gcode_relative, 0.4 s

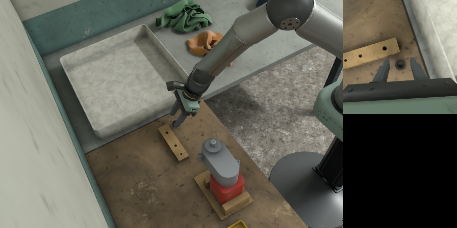R 549 -323 40, 50 -11 -86, -21 -98 0, 46. Camera 832 335 987, -23 -57 -79, -87 48 -9

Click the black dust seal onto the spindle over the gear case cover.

G91 G1 X0.9 Y0.5 Z-12.3
